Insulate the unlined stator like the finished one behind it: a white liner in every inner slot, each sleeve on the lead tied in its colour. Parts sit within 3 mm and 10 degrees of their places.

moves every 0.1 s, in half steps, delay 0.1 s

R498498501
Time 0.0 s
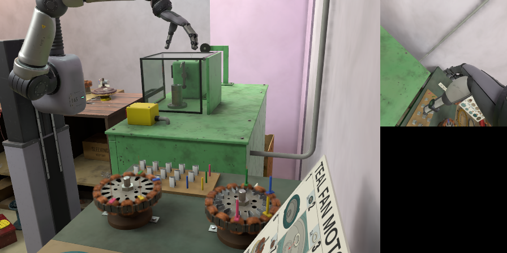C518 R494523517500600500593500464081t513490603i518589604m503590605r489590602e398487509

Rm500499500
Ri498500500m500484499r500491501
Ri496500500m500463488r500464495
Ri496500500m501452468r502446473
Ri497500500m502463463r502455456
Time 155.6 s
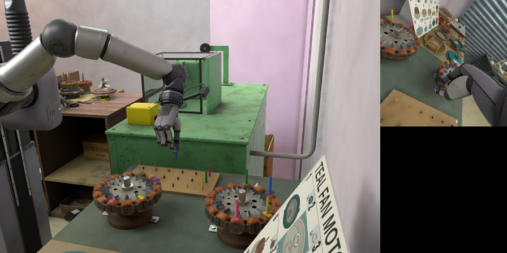C518 R486578440518598496455504411000t513529604i514545606m505537561r492534554e420508447

R441448429504500498500
R454480445
R472506467
R486516485
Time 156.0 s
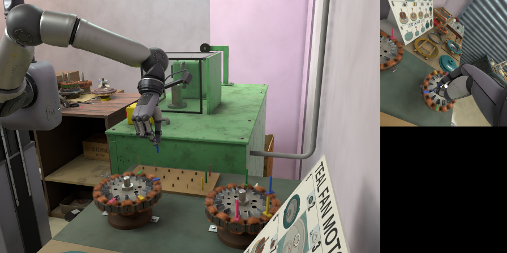C518 R477572429519598498455507411000t513529604i514545606m505537561r492534554e410503438

R496516497
R498510501
hold
R499502503
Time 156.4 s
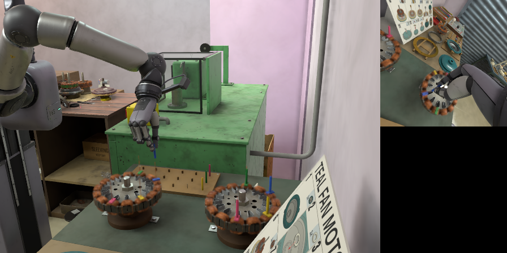C518 R477574428519598497455506411000t513529604i514545606m505537561r492534554e410503437

R499500503
hold
hold
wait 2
R499502503492500502500
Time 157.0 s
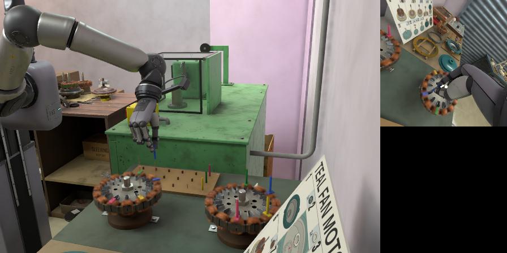C518 R477574428519598497455506411000t513529604i514545606m505537561r492534554e410504437

R500506504485500501500
R498508505
R500506504491500500500
R499506503
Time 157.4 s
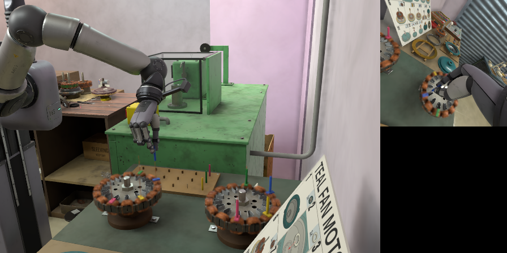C518 R477575428518598491455500411000t513529604i514545606m505537561r492534554e412504439

R498506501
R499506503
R499506503
R499504503
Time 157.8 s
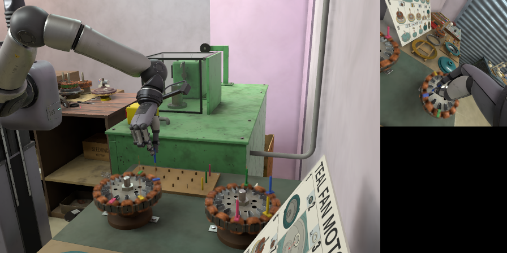C518 R477577428518598490455499411000t513529604i514545606m505537561r492534554e412504440

R499504503
hold
hold
hold
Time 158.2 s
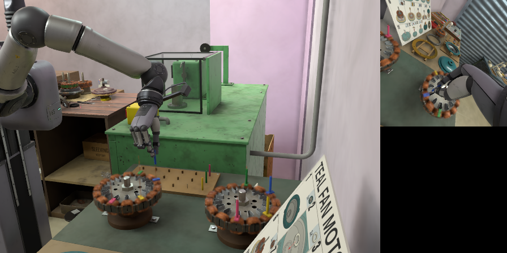C518 R477578428518598490455499411000t513529604i514545606m505537561r492534554e413504439

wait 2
R499500503
R499504503
R499510503
R498512501
R498514501
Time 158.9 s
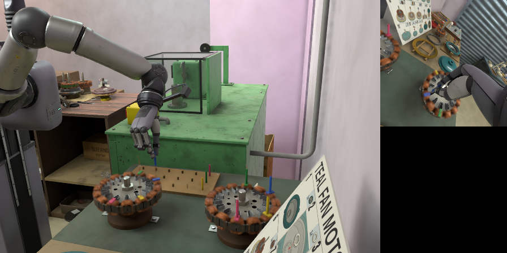C518 R477579428518598490455499411000t513529604i514545606m505537561r492534554e413505439

R499512503
R499512503
R499512503
R499512503
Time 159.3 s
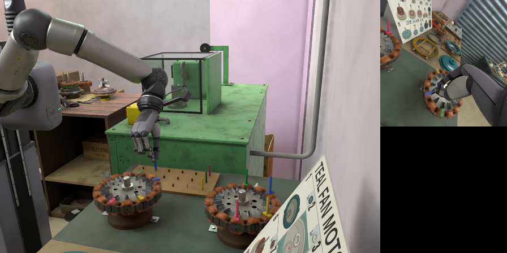C518 R477582428518598490455500411000t513529604i514545606m505537561r492534554e414506439

R498514501
R499512503
R499512503
R499512503
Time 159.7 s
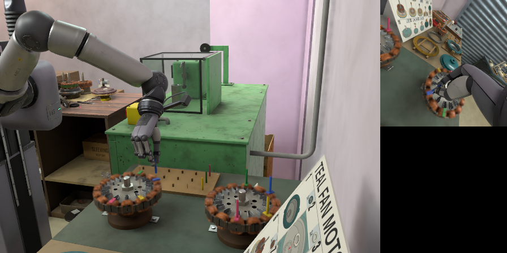C518 R477584428518598490455499411000t513529604i514545606m505537561r492534554e415507439

R498514501
R498514501
R496512502
R499510503
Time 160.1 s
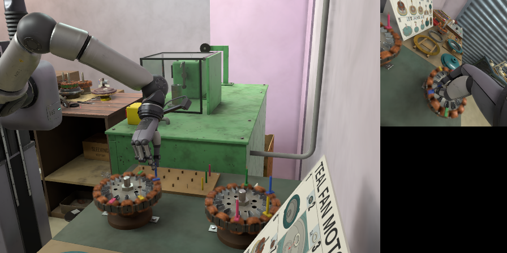C518 R477587428518598490455499411000t513529604i514545606m505537561r492534554e416508439

hold
hold
R499498503
hold
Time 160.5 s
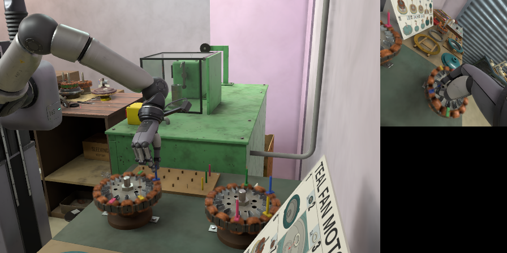C518 R477588428518598490455499411000t513529604i514545606m505537561r492534554e416508439

hold
Rt500501500i500499500
R499500503t499500500i500499500
Rt500498500i500502500
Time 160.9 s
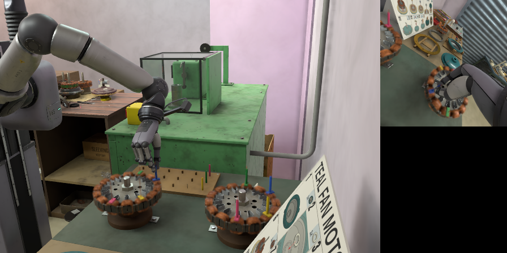C518 R477588428518598490455499411000t512529604i514545606m505537561r492534554e416508439

Rt500497500i500503500
Rt500496500i499505500
R498494501t500492500i499511500
R499476503t500495500m500500501r500500501
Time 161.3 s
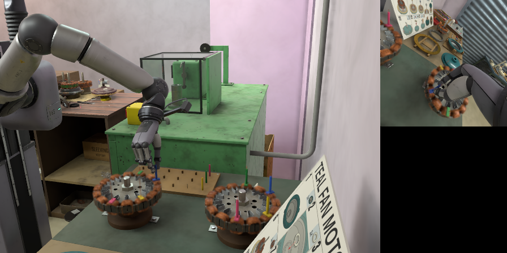C518 R477588428518598490455499411004t512526604i513548606m505537561r492534554e416508439

R504458507500496500500
R532458526500482500500
R565474548501464502500
R596512568501446502500
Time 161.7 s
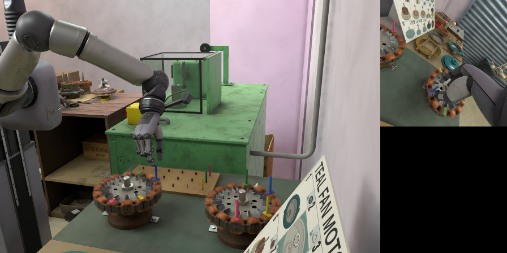C518 R480582430518598492460500408012t512522604i513556606m505537562r492534555e415507440

R609548576502434504500
R606568574501434502500
R595572566501440502500
R571570551500454500500
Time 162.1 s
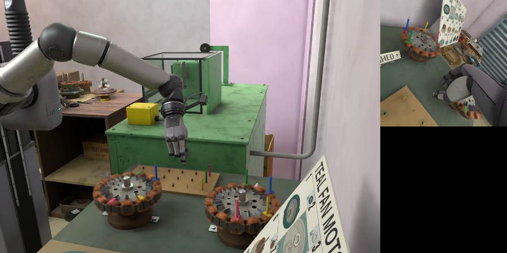C518 R500591444518598500499500400013t512522604i513557606m505537562r492534555e426516448

R551568537500466500500
R527554522500478500500
R512538510
R502522504
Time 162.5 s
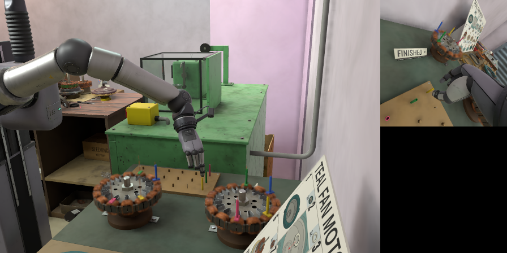C518 R506601448517599502514500401013t512522604i513557606m505537562r492534555e430523451

R498512501
hold
hold
hold
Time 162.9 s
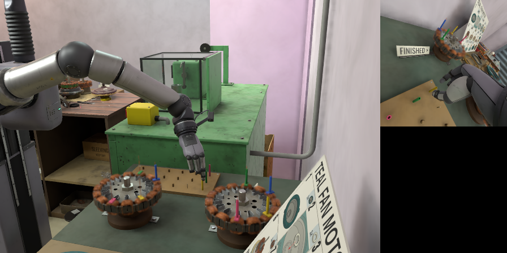C518 R506603448517599503515500401013t512522604i513557606m505537562r492534555e431524451

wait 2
R499510503t500505500i500494500
R499522503
R499524503t500505500i500494500
R499518503t500504500i501493500
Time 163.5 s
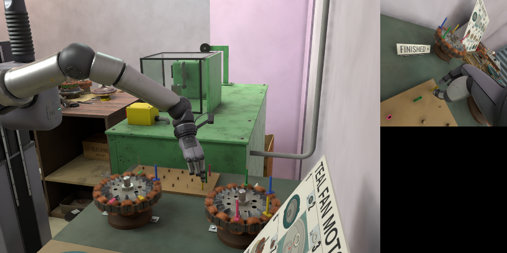C518 R506606449517599503515500401006t512525604i513552606m505537562r492534555e432525451

Rt500504500i501494500
Rt500504500i501493499
Rt500504500i501494499
Rt500504500
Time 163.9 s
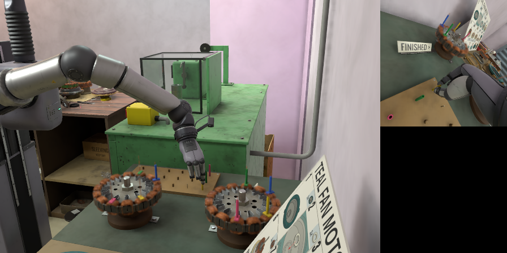C518 R506607449517599503515500401000t512529604i514545606m505537562r492534555e432527452

Rt500501500i500499500
Rm500500499
R498494501i500499499r500500499
R498488501
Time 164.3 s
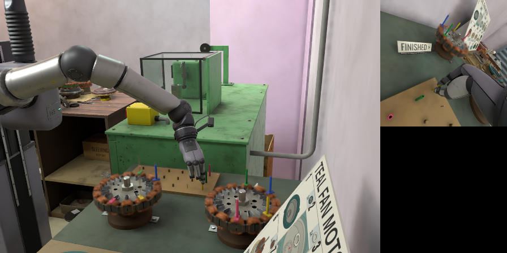C518 R506607449517599503515500401000t512530605i514545606m505537562r492534555e432527452

hold
Rt501501499
hold
hold
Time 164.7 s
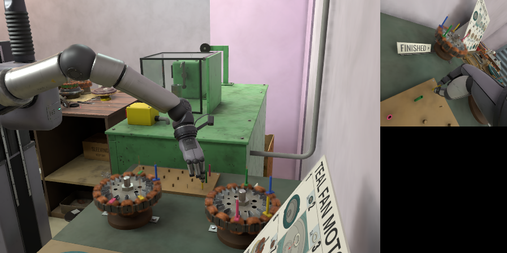C518 R506606449517599503515500401000t513529604i514545605m505537561r492534554e432526451

hold
R498488501t500501500
R498480501
R498464501
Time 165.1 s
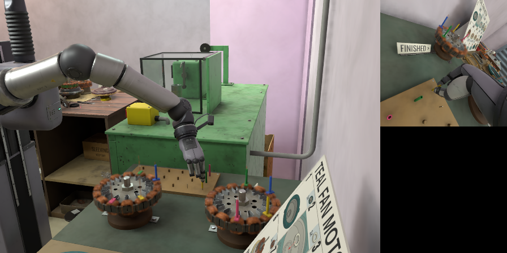C518 R506605448517599503515500401000t513529604i514545605m505537561r492534554e432526451

R495452498
R484428486
R469408466502500499500e456434467
R446398440503500501500
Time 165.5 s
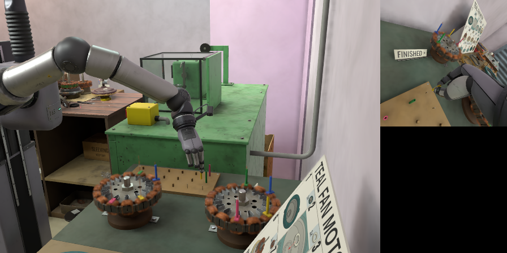C518 R505597447517599503515500401000t513529604i514545605m505537561r492534554e430521450

R427402416
R412416399
R406428391504500503500
R404436392
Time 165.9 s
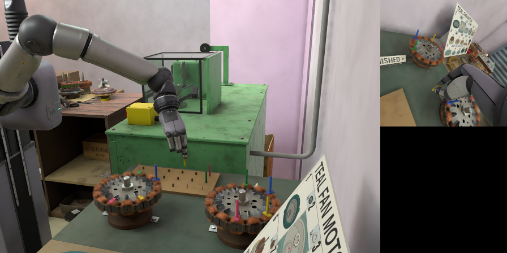C518 R493581432517598504515501401000t513529604i514545605m505537561r492534554e416509439

R408442396
R416448406501500502500
R426460417501500502500
R442484435501500502500
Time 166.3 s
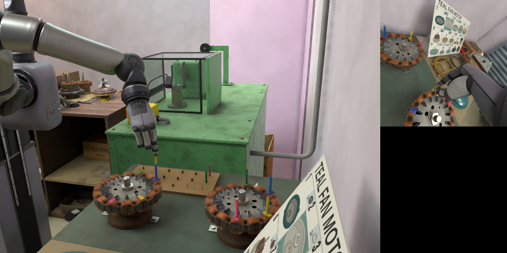C518 R476570413516599506515503401000t513529604i514545605m505537561r492534554e393504423

R457508452
R477522473
R490524489
R497516499
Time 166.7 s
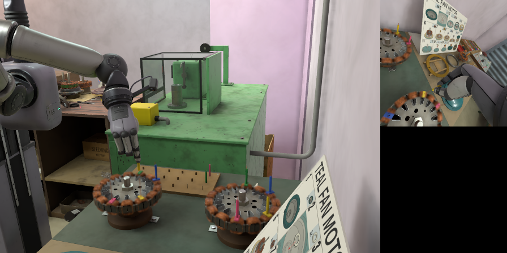C518 R471572406516599506515504401000t513529604i514545605m505537561r492534554e388506418

R499510503
hold
hold
hold
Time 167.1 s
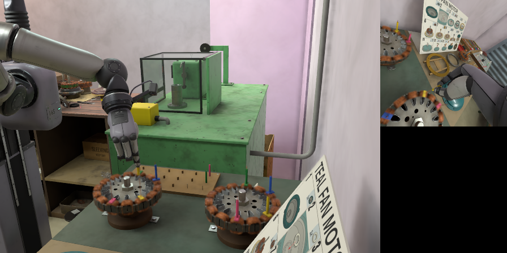C518 R471574406515599506515504401000t513529604i514545605m505537561r492534554e388507418

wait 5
R498502501501500497500
R498506501502500495500
R498508501502500495500
R498508501
R498508501
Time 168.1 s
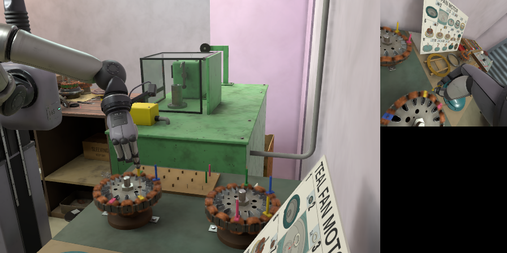C518 R471575406518598507515504401000t513529604i514545605m505537561r492534554e387507417

R499508503
R501506502
R501506502
hold
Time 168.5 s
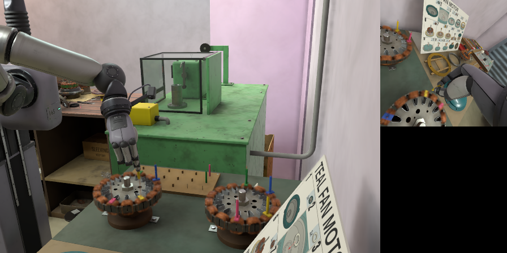C518 R471577406518598507515504401000t513529604i514545605m505537561r492534554e388508417

R499504503
hold
hold
hold
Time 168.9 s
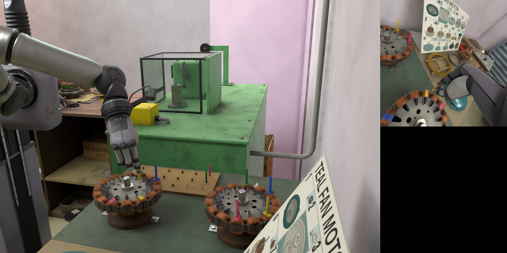C518 R471577406518598507515504401000t513529604i514545605m505537561r492534554e388508417

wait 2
R498500501
R498504501
R499510503
R501512502
R501514502
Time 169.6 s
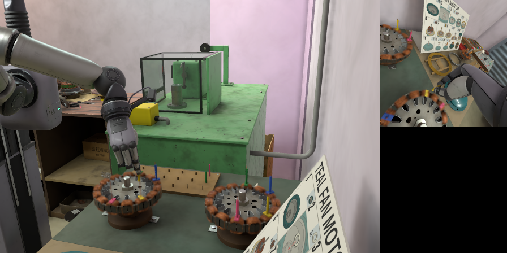C518 R471579406518598507515504401000t513529604i514545605m505537561r492534554e388508417

R501512502
R499512503
R499512503
R499514503
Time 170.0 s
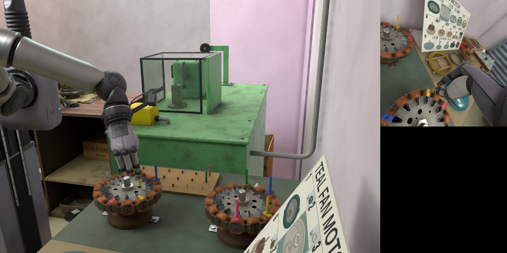C518 R471581406518598507515504401000t513529604i514545605m505537561r492534554e389509417

R499514503
R498514501
R498512501
R498512501
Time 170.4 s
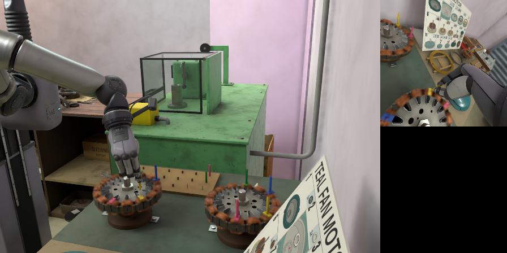C518 R471584406518598507515504401000t513529604i514545605m505537561r492534554e390510417

R499512503
R499514503
R501514502
R501510502
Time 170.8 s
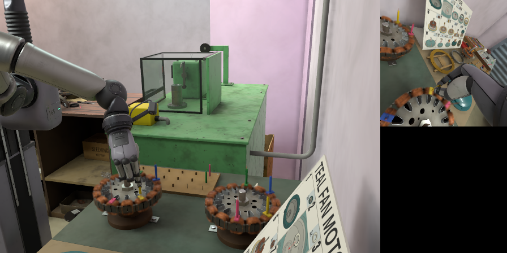C518 R471586406518598507515504401000t513529604i514545605m505537561r492534554e391510416

hold
R499500503
hold
hold
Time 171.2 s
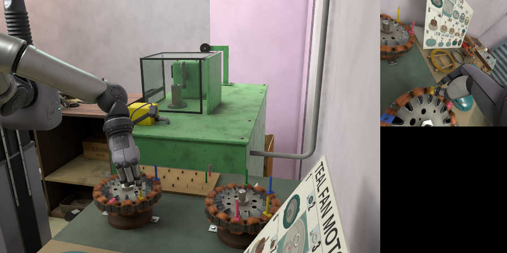C518 R471587406518598507515504401000t513529604i514545605m505537561r492534554e391511416

Rt500501500
R499500503t501500500i500499500
Rt500498500i500502500
Rt500497500i500503500
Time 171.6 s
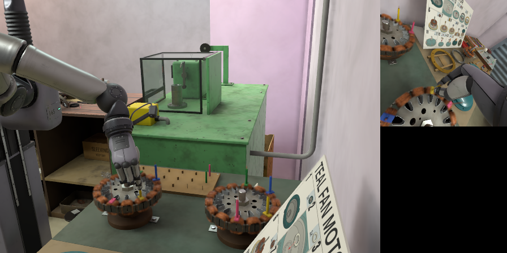C518 R471588406518598507515504401000t513529605i514545605m505537561r492534554e391511416

Rt500496500i500505500
R500494500t500492500i499510500
R501476502t500495500i499509500m500500501r500500501
R504458507i499507500
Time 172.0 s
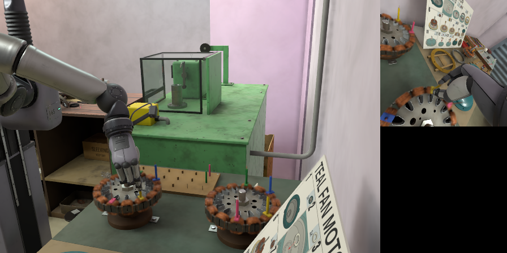C518 R471587406518598507515504401008t513523605i514552605m505537561r492534554e391511416

R523444535
R546448568497500499500
R573474602
R591506624496500500500
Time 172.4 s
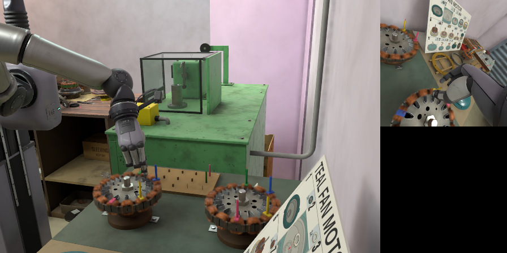C518 R475579413518598506515504401013t513522605i513556605m505537562r492534555e393508419

R599530636i500501500
R602538641498500501500
R599542640498500501500
R595544636
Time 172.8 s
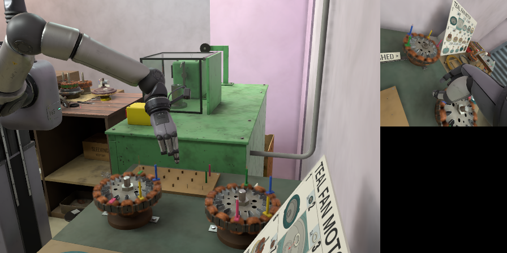C518 R492583435517598504515502401013t513521605i513557605m505537562r492534555e412508434

R583552622497498499500
R568558602
R548566572
R530566545499500498500
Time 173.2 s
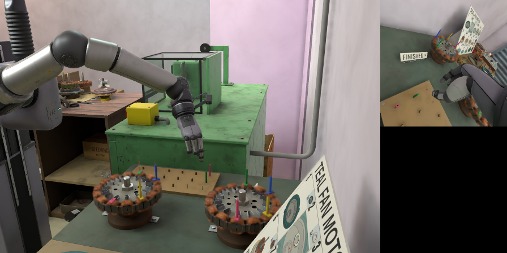C518 R507594456517599503515501401013t513521605i513557605m505537562r492534555e431521454

R515554524
R505538511
R499520503
R498512501
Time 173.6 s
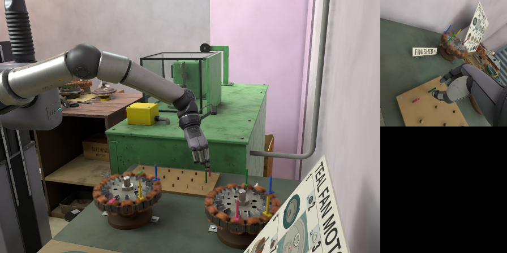C518 R510602459517598503515500401013t513521605i513557605m505537562r492534555e434526458

hold
hold
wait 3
R498510501t500506500i500496500
R498520501
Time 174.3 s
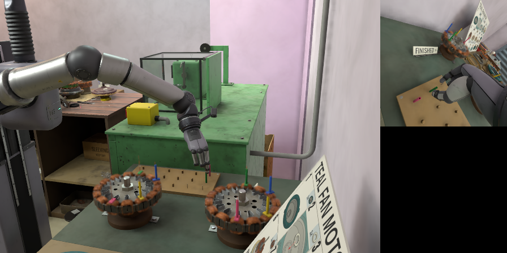C518 R510603459518598503515500401013t513522605i513557605m505537562r492534555e434527458

R498524501i500496500
R499518503t500505500i500495500
R499510503t500505500i500495500
Ri500495500
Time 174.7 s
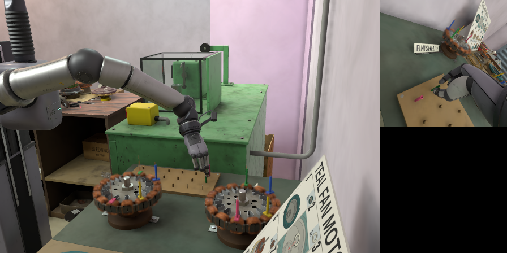C518 R510607459517598503515500401004t513528605i513552605m505537562r492534555e435530458

R498500501t500505500i501495500
Rt500505500i501495500
Rt500505500i501495500
R498496501t500502499i500498499
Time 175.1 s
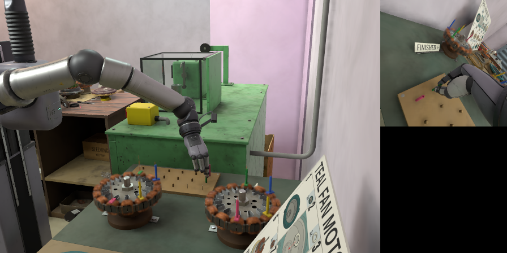C518 R510608459518598503515500401000t513532605i514548606m505537562r492534555e435530458

R498492501m500500499
R498488501r500500499
R498488501
hold
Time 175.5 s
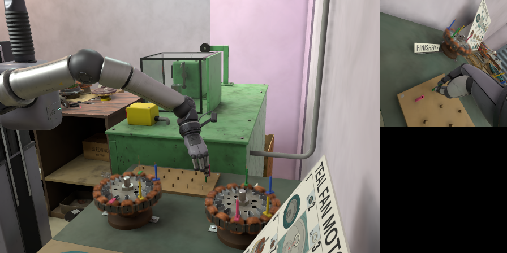C518 R510607459517598503515500401000t513532605i513547605m505537561r492534555e434529458

hold
hold
hold
R499490503
